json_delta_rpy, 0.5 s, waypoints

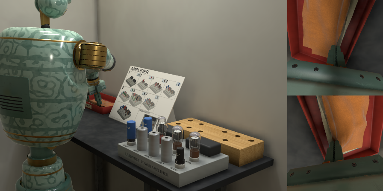R 575 72 43, 23 -10 -97, 88 -40 25, 2. L 635 200 43, 23 -11 -97, -88 39 -25, 2. Base. Camera -1266 -1149 624, 86 44 -24, 45 -89 0

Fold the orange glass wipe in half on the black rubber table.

{"right": {"position": {"x": 6.7, "y": -3.0, "z": 7.6}, "rotation": {"roll": -0.1, "pitch": -0.3, "yaw": 0.0}, "grip": 0.03}, "left": {"position": {"x": 7.3, "y": -3.3, "z": 7.3}, "rotation": {"roll": -0.2, "pitch": -0.6, "yaw": 0.0}, "grip": 0.03}, "base": {"forward": 0.2, "left": -0.1, "turn_left": 0.0}}
